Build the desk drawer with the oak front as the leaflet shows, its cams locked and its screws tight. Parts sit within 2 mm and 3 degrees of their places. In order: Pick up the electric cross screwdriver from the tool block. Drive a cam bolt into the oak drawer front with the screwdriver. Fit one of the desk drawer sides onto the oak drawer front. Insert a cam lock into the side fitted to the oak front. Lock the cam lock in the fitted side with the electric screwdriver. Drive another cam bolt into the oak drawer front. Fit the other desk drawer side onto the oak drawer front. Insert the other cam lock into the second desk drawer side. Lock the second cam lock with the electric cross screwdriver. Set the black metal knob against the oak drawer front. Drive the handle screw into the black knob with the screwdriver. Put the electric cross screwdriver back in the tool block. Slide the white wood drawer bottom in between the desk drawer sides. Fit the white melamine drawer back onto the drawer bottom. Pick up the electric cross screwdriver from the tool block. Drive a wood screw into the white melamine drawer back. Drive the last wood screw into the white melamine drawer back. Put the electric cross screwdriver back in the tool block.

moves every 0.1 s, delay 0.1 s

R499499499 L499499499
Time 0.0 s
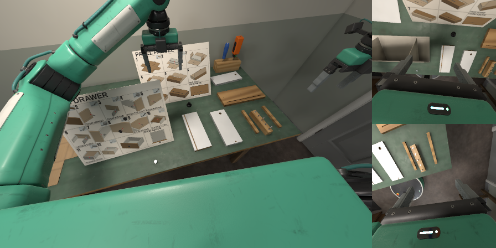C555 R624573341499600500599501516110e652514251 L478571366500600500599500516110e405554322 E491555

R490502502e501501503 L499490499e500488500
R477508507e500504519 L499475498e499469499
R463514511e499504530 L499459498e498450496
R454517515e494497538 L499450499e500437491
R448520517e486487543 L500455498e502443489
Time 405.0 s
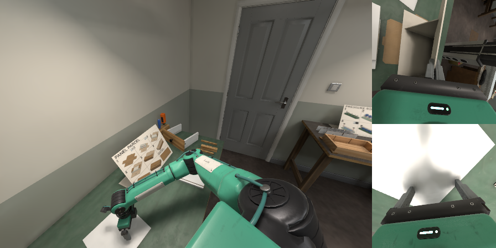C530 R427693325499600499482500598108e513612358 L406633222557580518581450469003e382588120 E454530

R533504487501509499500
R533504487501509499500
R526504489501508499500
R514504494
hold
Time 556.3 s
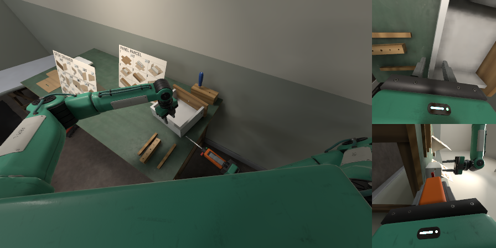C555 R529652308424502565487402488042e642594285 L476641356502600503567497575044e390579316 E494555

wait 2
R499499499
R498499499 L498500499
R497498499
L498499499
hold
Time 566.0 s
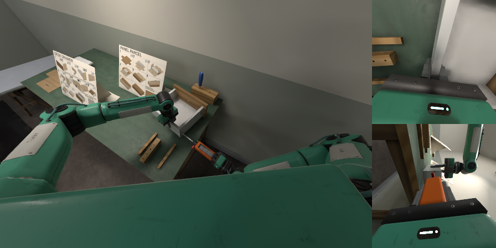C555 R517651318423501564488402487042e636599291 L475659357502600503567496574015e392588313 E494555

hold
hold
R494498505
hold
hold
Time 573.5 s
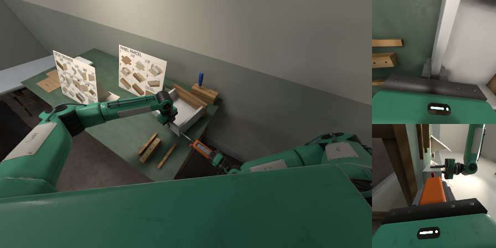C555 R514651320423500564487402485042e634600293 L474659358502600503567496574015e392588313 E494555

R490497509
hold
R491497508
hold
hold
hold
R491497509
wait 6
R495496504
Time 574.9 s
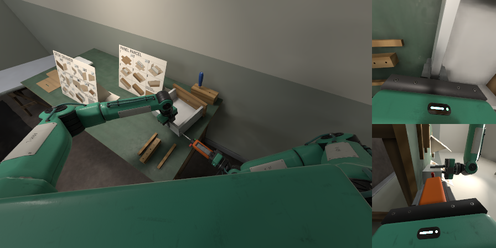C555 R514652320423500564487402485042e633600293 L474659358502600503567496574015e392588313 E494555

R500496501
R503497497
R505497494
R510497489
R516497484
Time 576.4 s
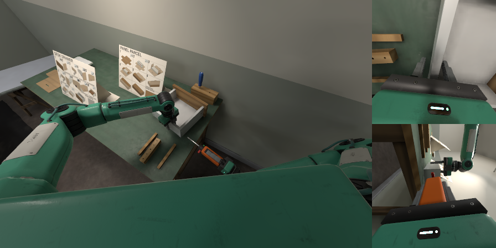C555 R525651311424501565488401487042e641595285 L476658356502600503566496575044e392588314 E494555

L498472498
L498470498
L498466498
L499466497e497483504
L499477498e497486503
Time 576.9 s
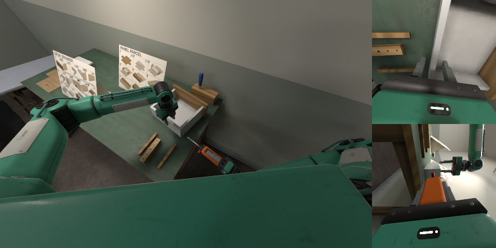C555 R525651311424501565488401487042e641595285 L476642355502600503566496575044e390582315 E494555

hold
hold
hold
hold
R510494507495504502500 L490489500
R522490515490509505500e511483495 L478478501
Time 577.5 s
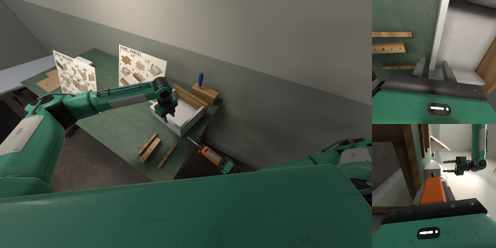C555 R525651311424501565488401487042e641595285 L476639355502600503566496575044e389579315 E494555

R531486523486513508500 L468468502
R534485528484516510500 L461465502
R534483532483518512500 L456465502
R530483533484518513500 L453469502
R525482535484518513500 L450474503e470483478
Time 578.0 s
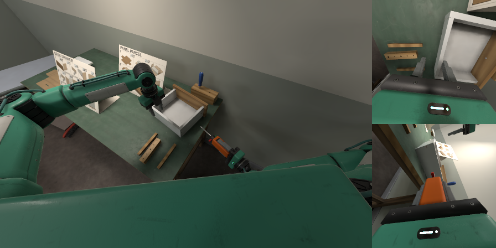C555 R541645324441510580504401515042e649584279 L458623357502600503566496575044e376570309 E494555

R521482536484518513500 L450478504e473484478
R515481536484517514500 L459483503
R510480535484517514500 L471488502
R504478536483517514500e496491516 L484494501
R500477535483517514500e492491523
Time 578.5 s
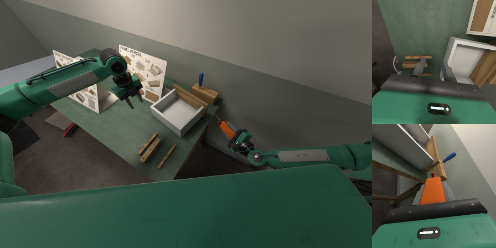C555 R552636342462523590534413536042e651577279 L437613359503600503566496575044e363564298 E494555

R495476534484516513500
R493476533483516513500
R491474532482517512500
R489474531482517512500
R489474531482517511500 L499499498
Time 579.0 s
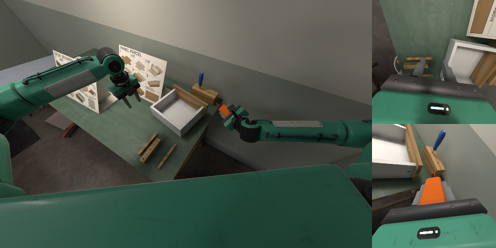C555 R550623363484548586568443545042e645573292 L435612359502600503566496575044e362564297 E494555

R490474531482517511500e476486536
R490474530482517511500e476485534
R491476530482518510500e476486532
R493479531482518509500
R494481531482518509500
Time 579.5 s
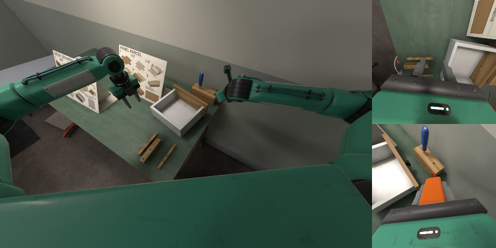C555 R544611380496573568590473534042e634566310 L435612359502600503566496575044e362563297 E494555

R495483531483519509500
R496486532484519508500
R497490533484520508500
R498493532484520507500e463494526
R498497533484521506500e462493524
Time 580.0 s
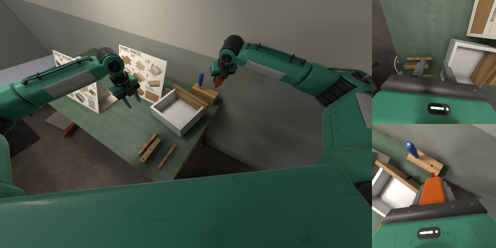C555 R542604398502592540600496505042e618563324 L435612359502600503566496575044e362563297 E494555

R498500534485522506500
R499504534486522505500
R500505533487521504500
R500506526490518502500
R500505518493513501500
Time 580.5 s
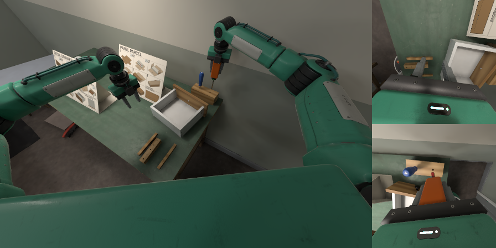C555 R541605416502600509594502466042e595560336 L435612358502600503566496575044e362563296 E494555

R500502508497507500500
hold
hold
R502498498500500500500
hold
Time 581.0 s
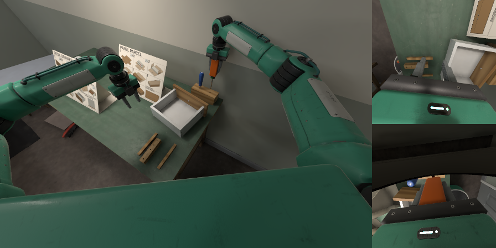C555 R541607422502600503589500454042e586560339 L435612358502600503566496575044e362563296 E494555

L501500500
hold
hold
hold
R500503498
R500508498500500501500
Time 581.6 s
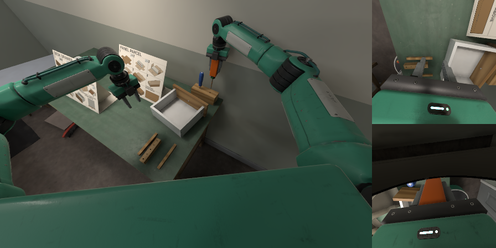C555 R541607422502600502589499454042e586560339 L435612358502600503566496575044e363563297 E494555

R501511498
R502509497
R501505497
R500500498
hold
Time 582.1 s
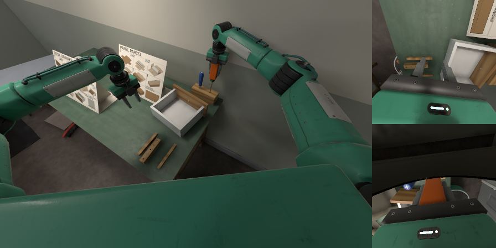C555 R541612421501600502589500454042e587563338 L435612358502600503566496575044e362563296 E494555

hold
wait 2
R501498498
R502498498
hold
hold
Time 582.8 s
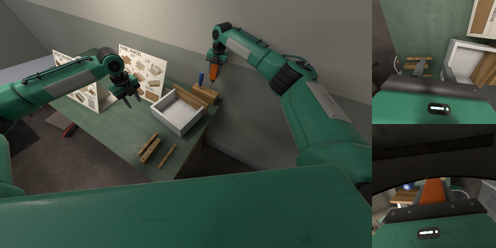C555 R541612421501600502589500454042e587563339 L435612358502600503566496575044e363563296 E494555

hold
R500499498
R500501498499501500500
R500503498
R499503499
R499503499
R499503498
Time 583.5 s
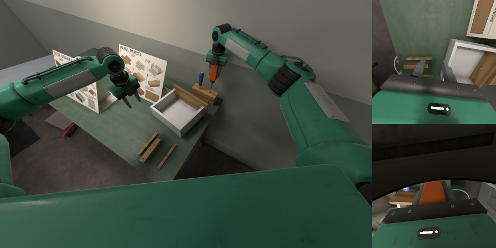C555 R541614421501600501588500453042e587564339 L435612358502600503566496575044e363563296 E494555

R500503498
hold
hold
hold
R500505498
R500513498
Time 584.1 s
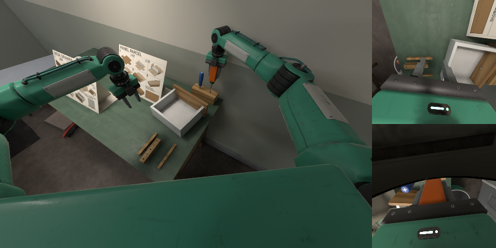C555 R541616421501600501588500453042e586565339 L435612358502600503566496575044e363563297 E494555

R500521498 L501499499
R501529499e496512498
R501526500e496510498
R501514498500499501500e496506500
R500506497502499500500
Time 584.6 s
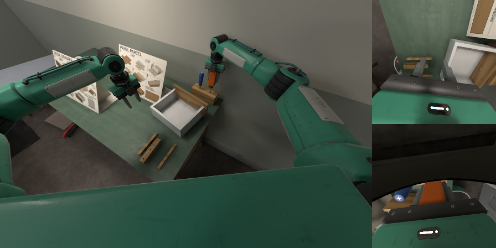C556 R541626421501600500588499453042e585569338 L435613359502600503566496575044e363563296 E494555

hold
R500498499
hold
hold
hold
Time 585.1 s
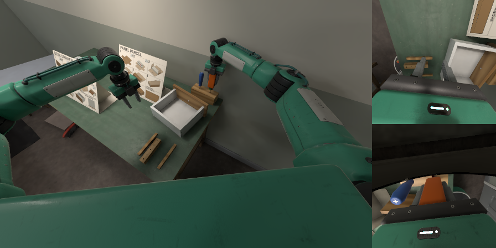C555 R541628421501600502589500454042e586570338 L435612358502600503566496575044e363563297 E494555

R500499498
R500500499
R500502499
R500502499
R500502499
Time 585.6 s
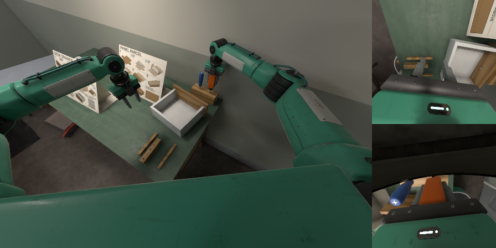C555 R541629421501600502589500454042e586571338 L435612358502600503566496575044e363563297 E494555

R500502499
R500498498
hold
hold
hold
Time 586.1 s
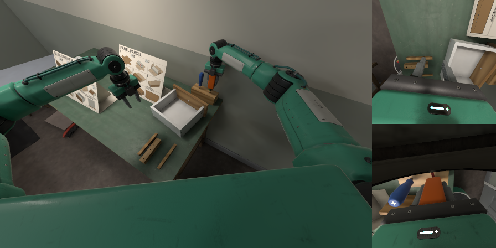C555 R541630421501600502589500454042e586571338 L435613359502600503566496575044e363563297 E494555

hold
hold
R500499499500500500524
hold
hold
R501499499
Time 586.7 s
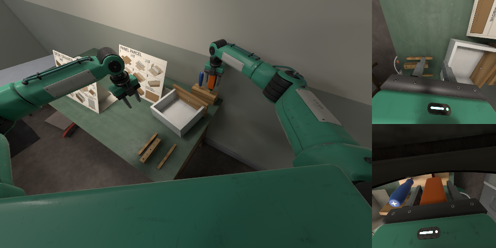C555 R541630421501600502589500454066e585571338 L435612358502600503566496575044e363563297 E494555

hold
hold
R500495498
R500482498
R501467499
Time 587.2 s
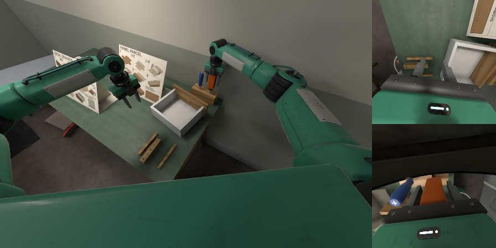C555 R541628421501600502589500454066e586571338 L435613358502600503566496575044e363563297 E494555

R501454499
R500448495
R500446487500501501500e509476500
R501454475
R502469460
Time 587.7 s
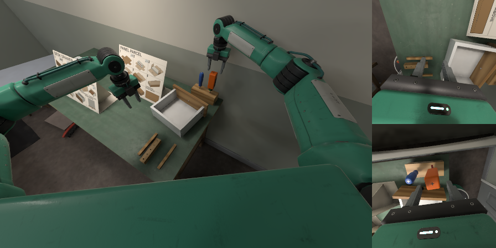C555 R541603418500600502588501453066e590561338 L435613358502600503566496575044e363564297 E494555

R502486449
R502497445e536506484
R501503443
R501505443
R501505447
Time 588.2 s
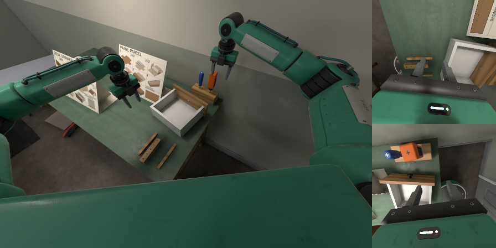C555 R542598391501600503588501453066e609560330 L435612359502600503566496575044e362563297 E494555

R501504456
R500503469
R500502484
hold
hold
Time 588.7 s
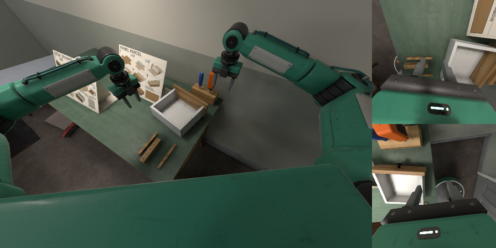C555 R542599375501600502588501453066e619564324 L435612359502600503566496575044e362563297 E494555

hold
hold
hold
hold
hold
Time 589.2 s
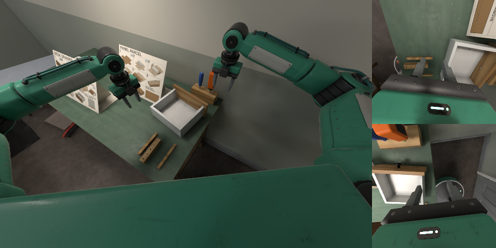C555 R542599375501600502588500453066e619564324 L435612359502600503566496575044e363563297 E494555

hold
hold
hold
